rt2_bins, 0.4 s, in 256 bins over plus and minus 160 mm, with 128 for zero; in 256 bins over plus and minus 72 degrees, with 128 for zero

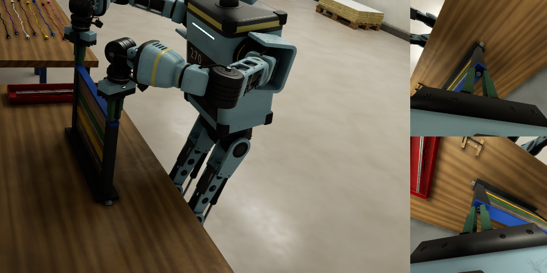R 499 -213 324, -1 0 -100, -63 78 1, 9. L 498 221 322, 1 0 -100, 90 43 1, 17. Base. Camera 889 1297 946, -49 -72 -49, -87 46 20

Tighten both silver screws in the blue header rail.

0 128 128 129 127 127 47 241 128 128 128 128 128 46 239 128 128 128
